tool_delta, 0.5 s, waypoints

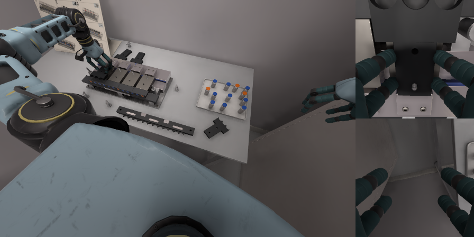R 471 345 199, 0 100 0, -86 0 52, 57, tips 19 -37 131, 19 36 131, -19 36 131, -19 -36 131. L -403 460 534, -1 100 0, -95 0 32, 37, tips 19 27 130, 19 -27 130, -19 -27 131, -19 27 131. Base. Camera 550, 0 90 44, 100 0 0

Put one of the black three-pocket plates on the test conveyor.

R500500500500500500500t500500500i500500500m500500500r500500500 L500500508500500500485t500476492i500539481m500539481r500461481
